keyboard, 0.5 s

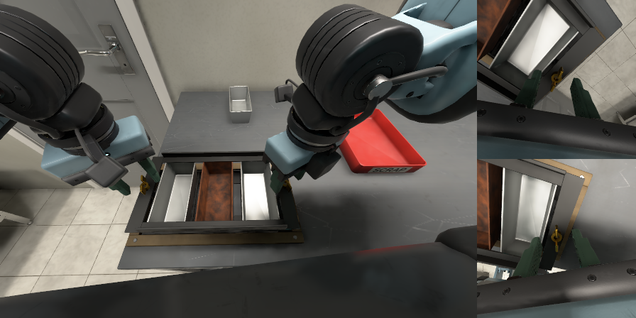R 95 271 153, -1 100 0, 86 1 51, 46. L -189 270 148, 1 100 0, -87 1 -50, 45. Base. Head -6 53. Camera 363, 0 80 60, 100 0 0

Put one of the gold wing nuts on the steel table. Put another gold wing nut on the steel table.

R> w1 x40 L> x45
